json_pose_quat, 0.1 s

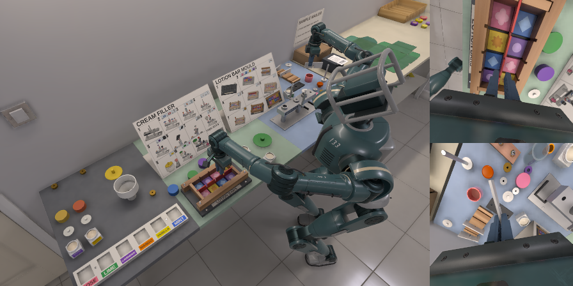R 36 -687 185, 0 1 -100, 1 100 1, 3. L 568 43 94, -1 0 -100, 65 -76 0, 13. Base. Camera 523 760 1056, 6 -68 -73, -100 -3 -5
{"right": {"position": [0.036, -0.687, 0.185], "rotation": [0.000, 0.006, 1.000, 0.003], "gripper": 0.003}, "left": {"position": [0.568, 0.043, 0.094], "rotation": [0.001, 0.938, 0.347, -0.004], "gripper": 0.013}, "base": [0.000, 0.000, 0.000]}

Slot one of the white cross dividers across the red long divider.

{"right": {"position": [0.037, -0.688, 0.184], "rotation": [0.000, 0.005, 1.000, 0.003], "gripper": 0.000}, "base": [-0.007, -0.005, 0.032]}
